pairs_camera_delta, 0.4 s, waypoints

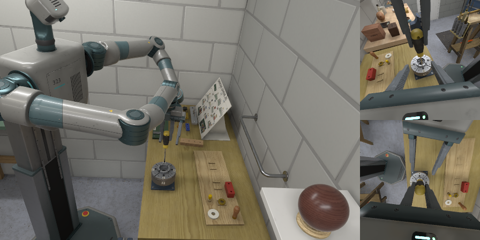R -66 82 1300, -8 84 54, 99 14 -6, 31. L -58 109 1378, -16 93 -33, -99 -15 7, 75. Camera 1043, 8 -83 -54

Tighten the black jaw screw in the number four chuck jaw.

R: position x=-1 y=-1 z=+1 rotation rx=+5.1 ry=-48.9 rz=-31.5 grip=-10 | L: position x=+0 y=+0 z=+0
